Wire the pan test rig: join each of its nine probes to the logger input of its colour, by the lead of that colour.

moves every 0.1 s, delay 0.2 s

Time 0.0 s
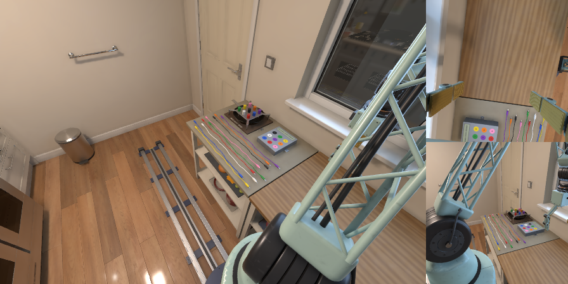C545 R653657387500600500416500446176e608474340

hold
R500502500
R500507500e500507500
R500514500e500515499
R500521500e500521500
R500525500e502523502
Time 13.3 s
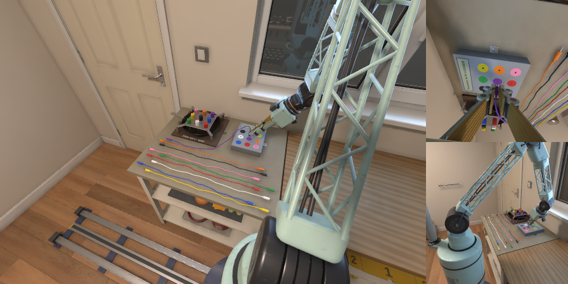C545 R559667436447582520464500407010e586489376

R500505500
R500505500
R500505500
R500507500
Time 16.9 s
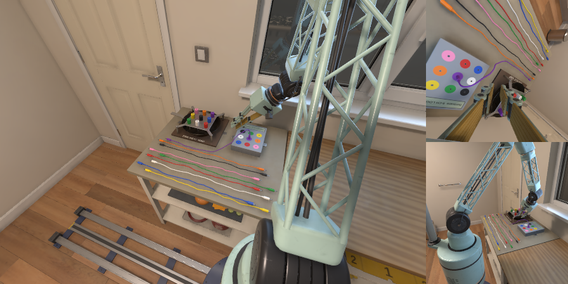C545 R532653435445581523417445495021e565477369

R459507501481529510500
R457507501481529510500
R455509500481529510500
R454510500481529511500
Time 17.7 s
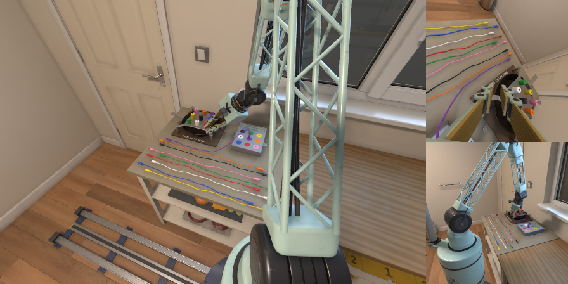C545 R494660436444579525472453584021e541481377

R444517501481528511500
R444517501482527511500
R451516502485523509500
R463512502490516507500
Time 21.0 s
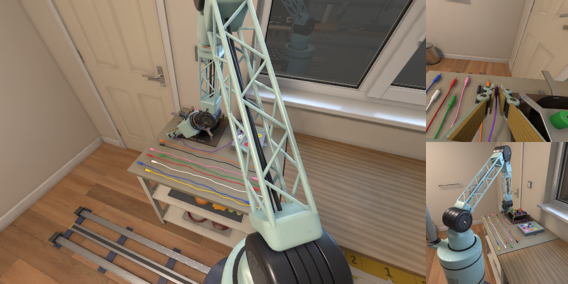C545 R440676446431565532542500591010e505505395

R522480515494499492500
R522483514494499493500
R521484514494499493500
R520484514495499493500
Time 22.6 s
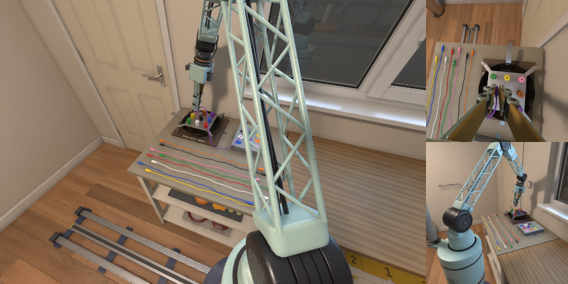C545 R479645471485599493538512592010e513491385

R524508521494496464500
R522512519495497466500
R517516514496497473500
R510521508497497482500
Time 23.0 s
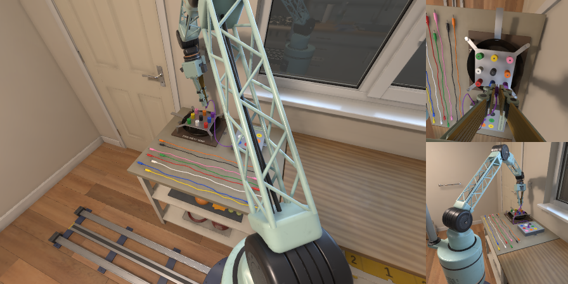C545 R491646481528594483538505592010e498509396

R505519502499498490500
R501511499
hold
hold
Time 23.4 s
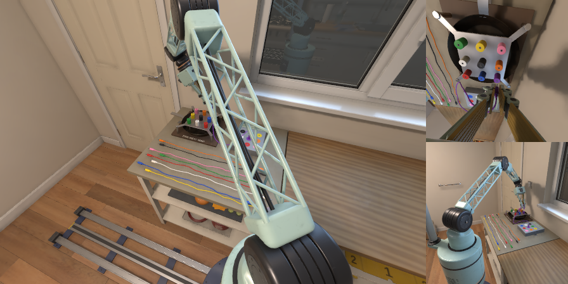C545 R496652486554582480536498593010e488528404

hold
hold
R500503499499500500500
R500506498
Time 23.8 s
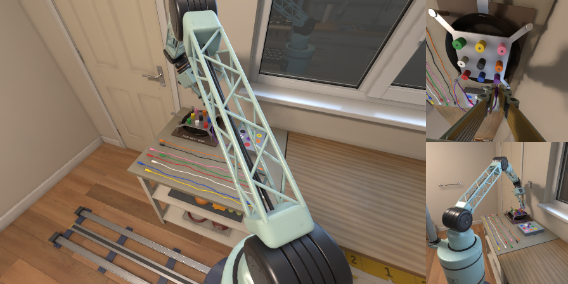C545 R496653485554582481536498593010e487527404

R500507499
R500506499
R500505500
R500506500
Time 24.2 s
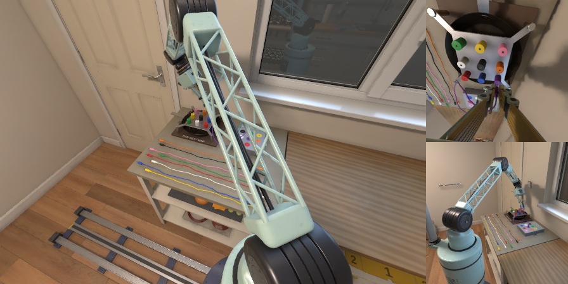C545 R496655485554582481536499593010e487529405

R500507500
R500508500
R500509500
R500510499
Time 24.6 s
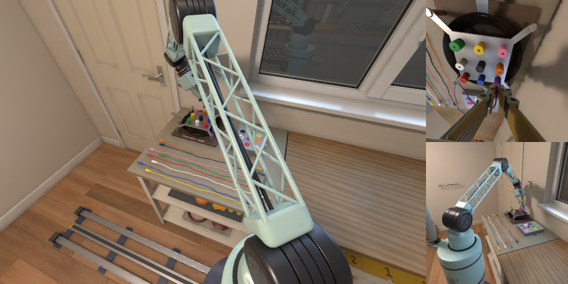C545 R496658485555582481536498593010e487530405

R500512499
R500512499
hold
hold
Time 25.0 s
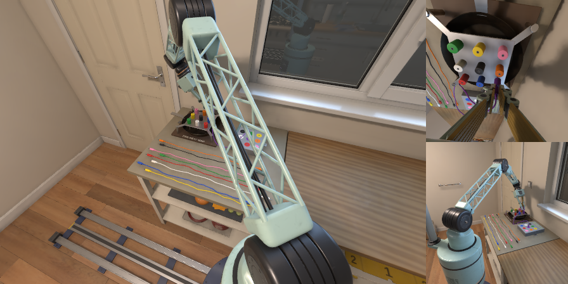C545 R496660485555581481535498593010e486532406

R501505499
R501500499
hold
hold
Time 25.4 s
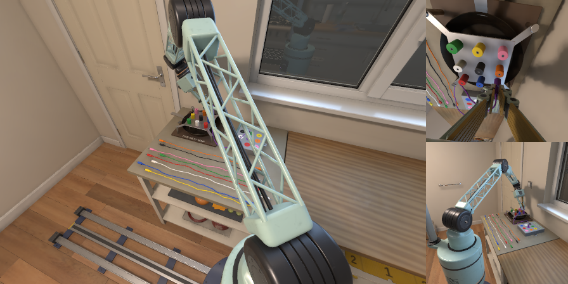C545 R496660485555581481535498594010e486532406

R500500500500500500510
hold
hold
hold
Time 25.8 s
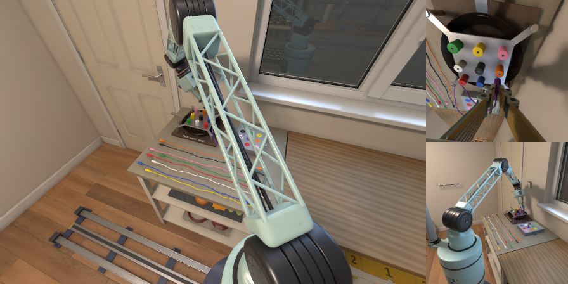C545 R496659485554582481535498594010e487531406

hold
hold
R499493500
R496482501
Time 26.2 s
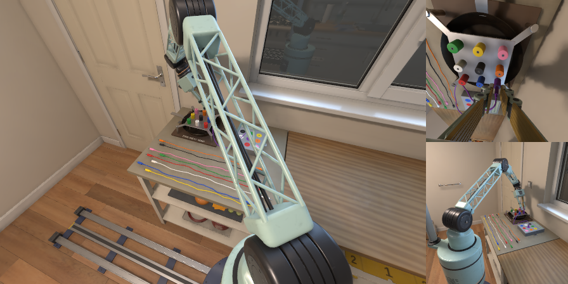C545 R496660485554582481535498594021e487531406

R492467501500500501500
R487455500500501503500
R482456494501501510500
R477470484502502519500
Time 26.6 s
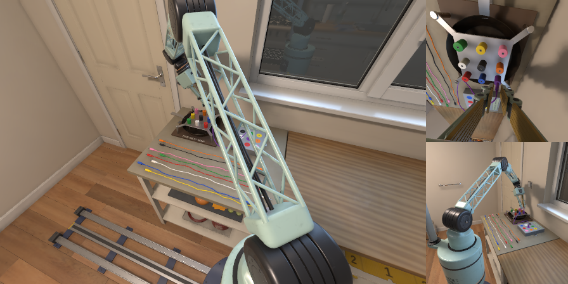C545 R495652485554582481535498594021e487527404

R475483475503502525500
R472494471503503530500
R469501467504503534500
R469509467505503533500
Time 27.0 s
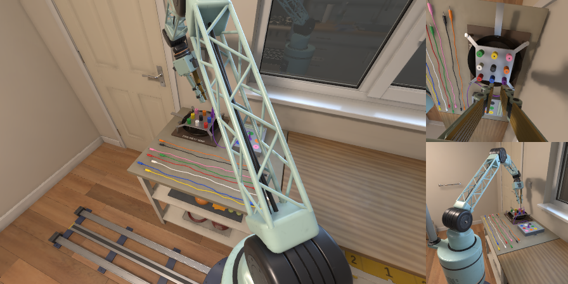C545 R485638479534593484536503593021e493508393

R469514465506503531500
R471519468506503527500
R476520472507503522500
R477520475507502518500
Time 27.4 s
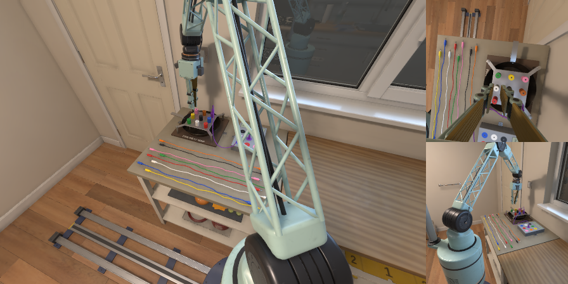C545 R471642465491599492535511593021e506488380

R480520477506501515500
R483521479505501513500
R484521482505502511500
R485519483505502509500
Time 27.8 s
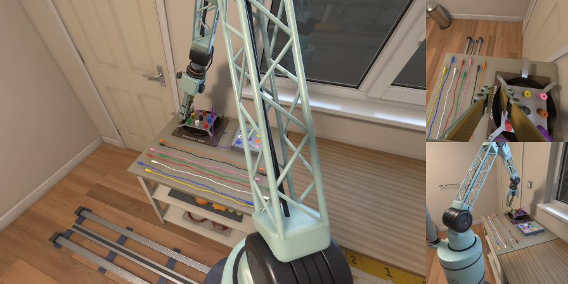C545 R461650454466594503535510593021e510483375

R486518484504501508500
R487518485504501508500
R488519486504501507500
R488519485505501507500
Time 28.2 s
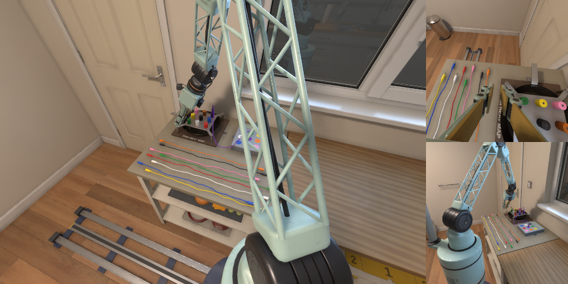C545 R454657447454588511536507593021e510484376

R487519485505501506500
R486519485505501506500
R487518485505501506500
R490515489504501505500
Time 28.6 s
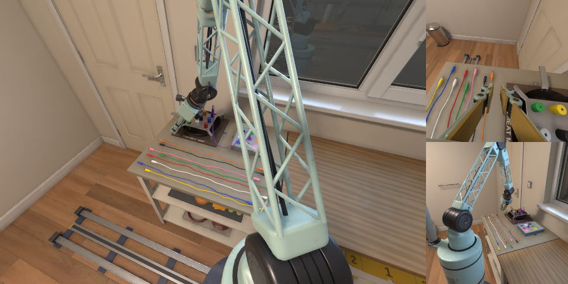C545 R448665441446582518537503593021e507488380

R493510492503500504500
hold
R500501499
hold
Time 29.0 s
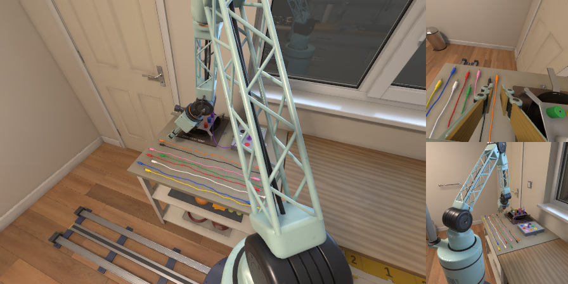C545 R444672436441577524538500592021e503493384

R500501500
hold
R499501500
R492505503501500504500
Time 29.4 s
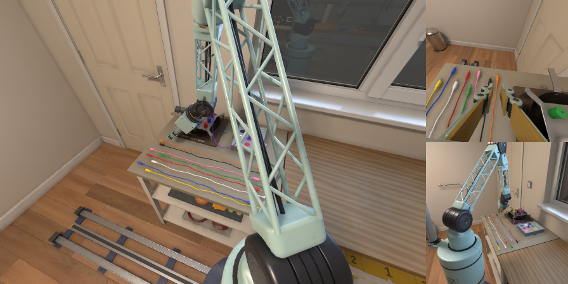C545 R444672436440576524538500593021e504494385

R483511507503499509500
R475518512505498513500
R472519514506498515500
R476518512506499513500
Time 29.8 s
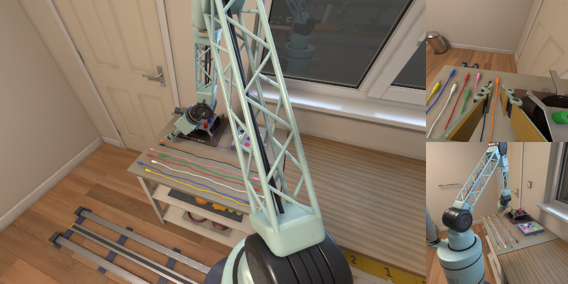C545 R440674437436573525537501593021e502498389

R485515507504500509500
R490512504502500505500
R493512503501500503500
R496508501
